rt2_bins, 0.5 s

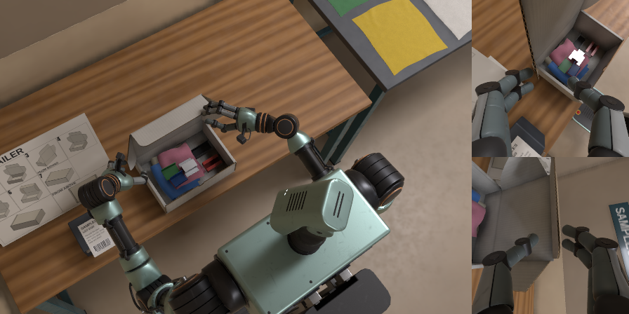R 536 -101 1094, 71 67 -19, 26 0 97, 34, tips 0 -26 146, 12 25 147, -12 25 147. L 542 168 1020, 32 -52 -79, -82 -57 5, 50, tips 0 34 146, 12 -33 147, -12 -33 146. Base. Camera -25 294 2476, 27 -26 -93, -57 -82 6

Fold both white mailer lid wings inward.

0 122 123 130 128 128 128 187 128 128 128 128 128 128 128 128 128 128 128 128 128 128 128 153 128 128 128 128 128 128 128 128 128 128 128 128
